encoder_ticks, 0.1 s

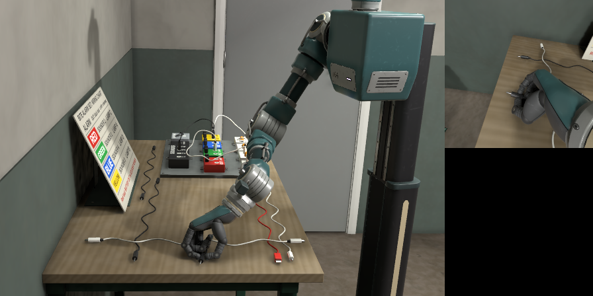R joints 33 0 -74 74 -11 -65 114, 519 197 -16, 20 44 -88, 91 -41 0, 1, tips 18 34 106, 19 57 108, 6 43 74, -10 41 66, -22 39 59. Torso joints 809. Base. Camera 774 1262 591, -26 -92 -29, -97 26 3
2422,2049,1207,2888,1920,1308,3341,1,18,34,106,19,57,108,6,43,74,-10,41,66,-22,39,59,809,0,0,2048

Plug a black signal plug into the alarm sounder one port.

2421,2048,1205,2886,1920,1309,3342,0,18,38,103,19,53,105,6,43,71,-10,41,63,-21,39,56,809,0,0,2048
